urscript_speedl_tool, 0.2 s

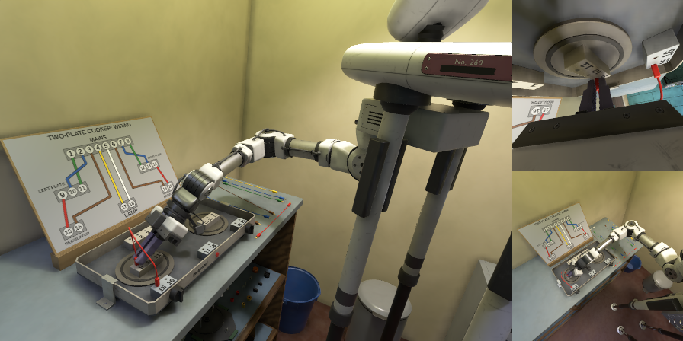R -241 472 592, -53 70 -48, 67 0 -74, 7. Base. Camera 539, 3 35 94, 100 -9 0

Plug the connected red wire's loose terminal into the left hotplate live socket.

speedl(in_tool([-0.003, 0.000, -0.004, 0.00, 0.00, 0.00]), a=5)
rq_move(215)
set_base([0.000, 0.000, 0.00])
